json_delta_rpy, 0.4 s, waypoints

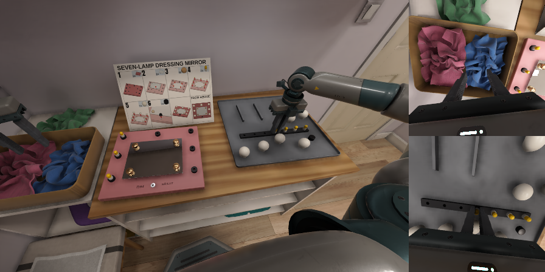R 497 -509 29, 0 0 -100, -20 -98 0, 14. L 611 411 156, 0 0 -100, 12 -99 0, 60. Base. Head -19 49. Camera 128 -26 572, 62 -21 -76, -33 -95 0

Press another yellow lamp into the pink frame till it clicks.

{"right": {"position": {"x": 2.2, "y": 9.2, "z": 57.1}, "rotation": {"roll": 0.0, "pitch": -0.1, "yaw": 0.0}, "grip": 0.00}, "left": {"position": {"x": -0.1, "y": -0.1, "z": 0.1}, "rotation": {"roll": -0.1, "pitch": 0.0, "yaw": 0.0}}, "base": {"forward": 0.0, "left": 0.1, "turn_left": 0.0}}
